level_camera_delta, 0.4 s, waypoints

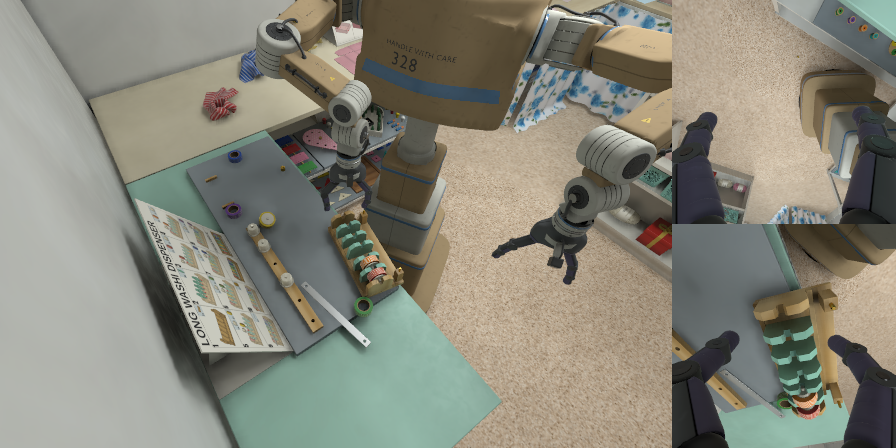R 29 740 629, -2 100 -9, 99 3 12, 86, tips 0 -52 146, 0 51 147. L 429 667 394, 0 100 0, -90 0 44, 126, tips 0 75 146, 0 -74 147. Base. Camera 1675, 0 80 61, 100 0 0

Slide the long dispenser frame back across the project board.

R499511512510468503501t500500500i500500500 L500500500 B500500500
